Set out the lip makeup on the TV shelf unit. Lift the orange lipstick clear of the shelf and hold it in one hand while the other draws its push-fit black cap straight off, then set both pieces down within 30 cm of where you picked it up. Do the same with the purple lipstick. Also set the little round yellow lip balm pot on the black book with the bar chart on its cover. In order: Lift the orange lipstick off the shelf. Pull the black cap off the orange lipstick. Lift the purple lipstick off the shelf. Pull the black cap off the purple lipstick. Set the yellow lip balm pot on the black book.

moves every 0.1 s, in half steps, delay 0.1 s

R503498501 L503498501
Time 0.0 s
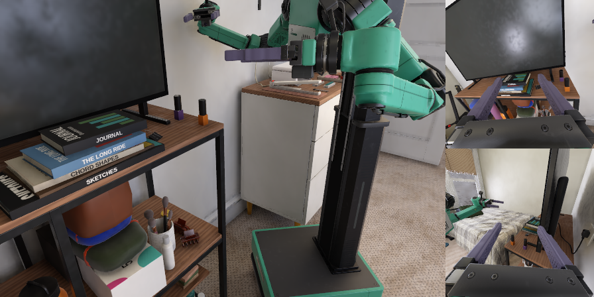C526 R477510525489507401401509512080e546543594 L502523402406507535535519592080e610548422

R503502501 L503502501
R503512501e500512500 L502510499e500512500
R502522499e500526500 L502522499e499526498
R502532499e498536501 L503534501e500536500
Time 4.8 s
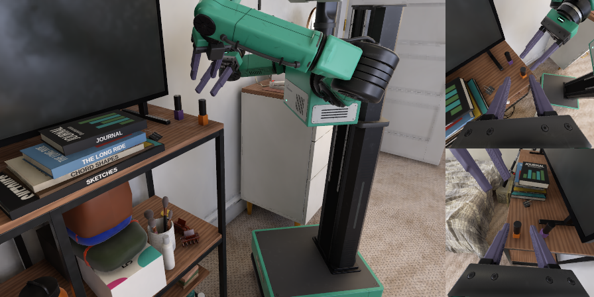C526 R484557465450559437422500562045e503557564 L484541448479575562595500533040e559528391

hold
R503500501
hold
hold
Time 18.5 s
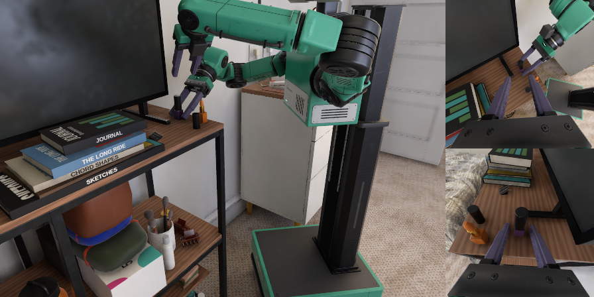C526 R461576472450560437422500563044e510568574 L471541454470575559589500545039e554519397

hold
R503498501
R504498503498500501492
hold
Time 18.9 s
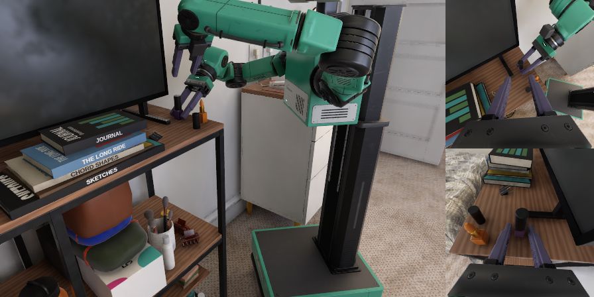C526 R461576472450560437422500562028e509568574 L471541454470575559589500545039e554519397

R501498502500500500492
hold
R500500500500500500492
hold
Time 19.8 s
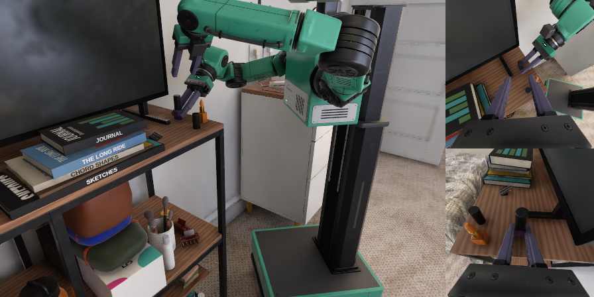C526 R461575472450559437422500563020e509567574 L470541456471576559589500545039e553519397

R502466499 L484510536
R501460497 L482510542e472496515
R500462496 L483510539
R502470495 L487508528
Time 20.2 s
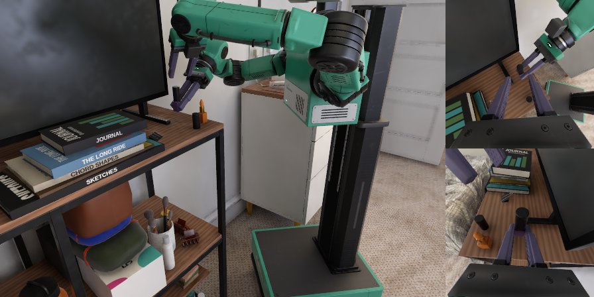C526 R461568471450560437422501563020e508565572 L467544463471576558589500545039e550518400

R504482494 L493504519
R503490496
hold
L503498501
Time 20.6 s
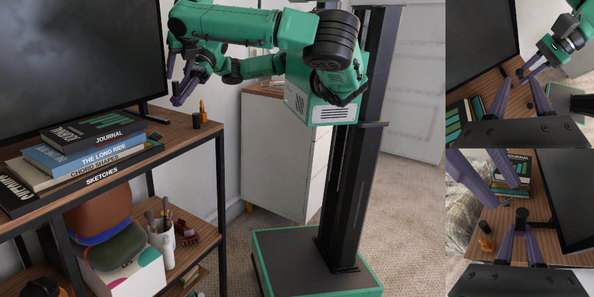C526 R461565470450559437422500563020e506563570 L465545466471576559589500545039e547517401

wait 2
L500504504
L498510510
L495518518
L493526523
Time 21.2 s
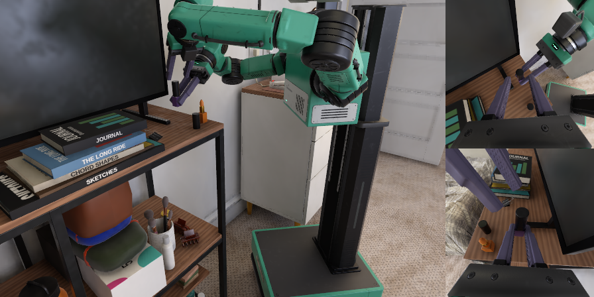C526 R461565470450559437422500563020e506563570 L465546467471575559589500545039e547517402

L491530524
L489528523
L493520519
L497512512
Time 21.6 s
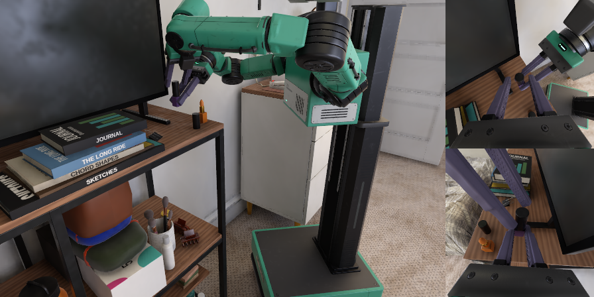C526 R461565470450559437422501563020e506563570 L462552472471576558589500545039e544518403

L501504506
hold
hold
L503498501500500500492
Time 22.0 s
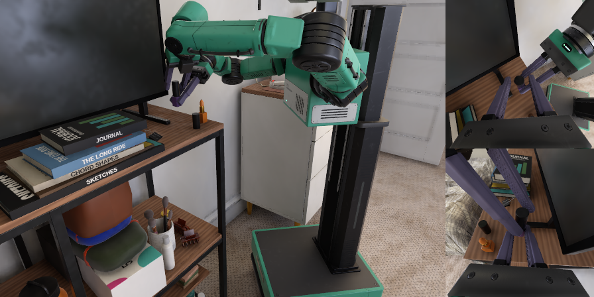C526 R461565470450559437422501562020e506563570 L462554473471576559589500545039e543518404

hold
L503498501500500500492
hold
L503498501500500500492
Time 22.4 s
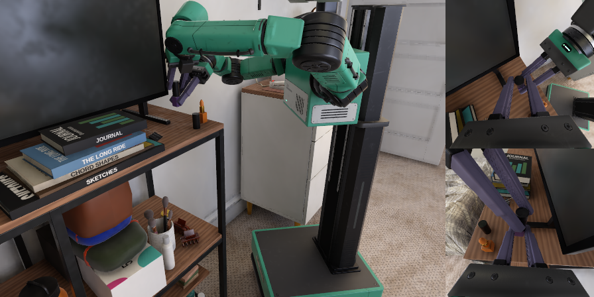C526 R461565470450559437422501563020e506563570 L462554473471576559589500545026e543518404

hold
L501500502500500500492
hold
hold
L503498501
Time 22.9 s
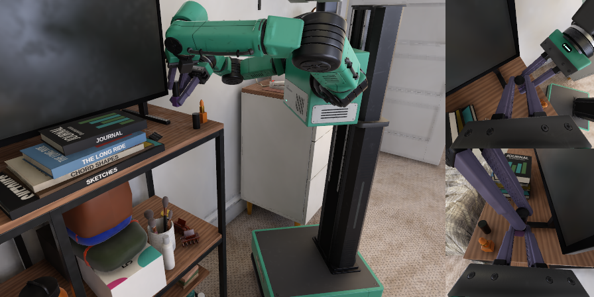C526 R461565470450559437422501563020e506563570 L461554473471576559589500545020e543518404

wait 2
R503498501501498502500 L503494501
L503488501
L503478501
R501502502 L501466502
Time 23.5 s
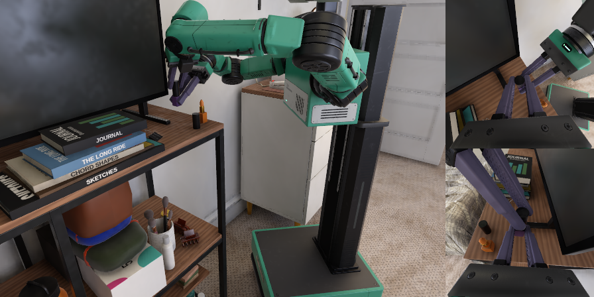C526 R461564470450559436421500562020e506563570 L462553473471576558589500545020e543517404

L503452501
L503452501
L503458501
L503468501
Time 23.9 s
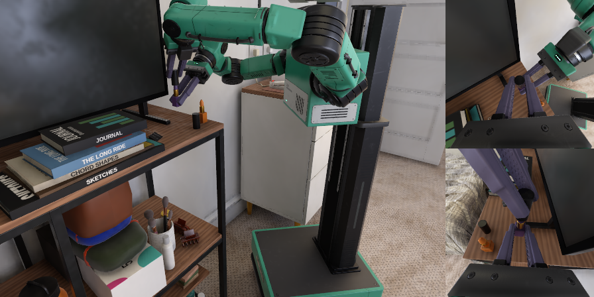C526 R461565470450559437421500562020e506563570 L461543473471575559589500545020e543514407

L503484501
hold
hold
R502502504500502500500 L496506497500498500500
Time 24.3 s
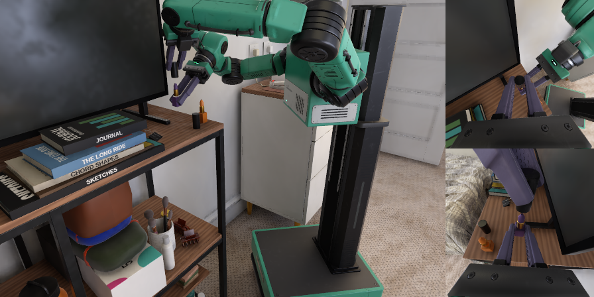C526 R461565470450559437421500562020e506563570 L462540473471575559589500545020e543513407

R503506507 L489516490500494500500
R502512514500504500500 L477532480500486500500
R502518519500506500500 L469546472500478500500
R503524521500506500500 L460556466501474502500
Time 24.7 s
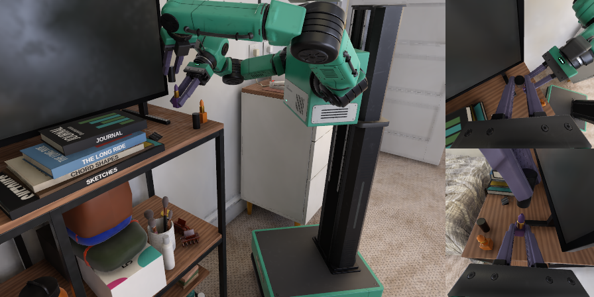C526 R461567472449559438423500563020e507563572 L459545471468576557587499550020e542514406

R503528521500506500500 L455562459499470503500
R502526514 L454566458498468501500e490518493
R503520507 L456566459500470500500
R502516504 L462560465500476500500
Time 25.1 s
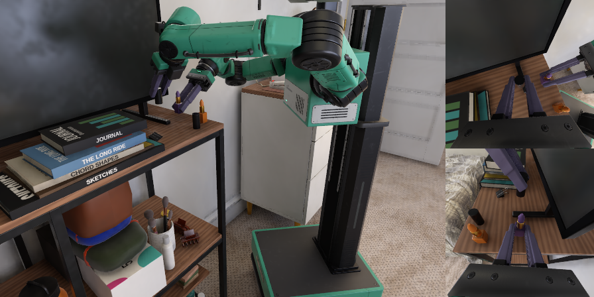C526 R461573476447559440425500566020e510566576 L447560461455576547572500569020e541519404

R501512502 L472552473498480501500
R503508501 L484540485498486501500
R503504501 L495528494
R503502501 L499514498
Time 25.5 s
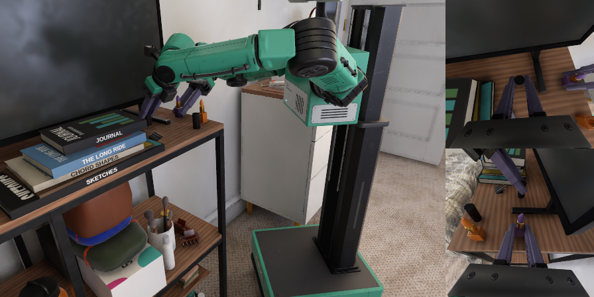C526 R461576476447559440425500566020e511567577 L442571456449576541563500578020e539521404

L502506499
hold
L503502501500500500500
hold
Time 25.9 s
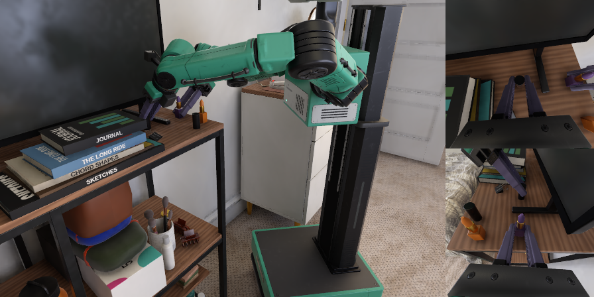C526 R461576476446559440425500566020e511567577 L441573456449575541563500578020e539521404

hold
R500502500500500500524 L503502501500500500519
hold
hold
R503498501
